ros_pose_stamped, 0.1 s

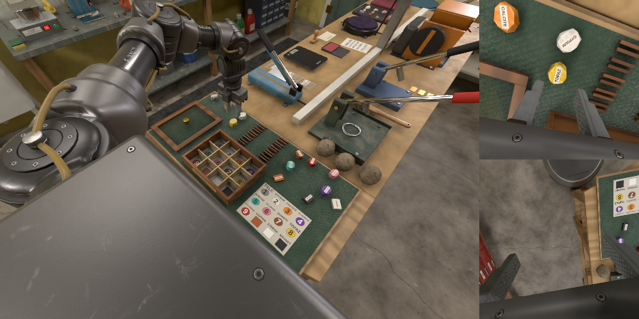R 326 -209 416, 0 0 -100, 0 100 0, 110. L 567 502 95, 0 0 -100, 5 -100 0, 42. Base. Head 42 55. Camera 103 49 682, 42 38 -82, 67 -74 0
right_pose: {position: {x: 0.3255, y: -0.2085, z: 0.4155}, orientation: {x: 0.000, y: 1.000, z: 0.001, w: 0.001}}
right_gripper: {position: 0.1100}
left_pose: {position: {x: 0.5675, y: 0.5023, z: 0.0955}, orientation: {x: -1.000, y: -0.025, z: 0.000, w: 0.001}}
left_gripper: {position: 0.0420}
base: {forward: 0.0000, left: 0.0000, turn_left: 0.000}
head: {pan: 0.733, tilt: 0.965}

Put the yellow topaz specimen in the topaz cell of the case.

right_pose: {position: {x: 0.3260, y: -0.2090, z: 0.4152}, orientation: {x: 0.000, y: 1.000, z: 0.001, w: 0.001}}
left_pose: {position: {x: 0.5691, y: 0.5038, z: 0.0686}, orientation: {x: -1.000, y: -0.017, z: 0.000, w: 0.001}}
base: {forward: -0.0001, left: 0.0000, turn_left: -0.001}
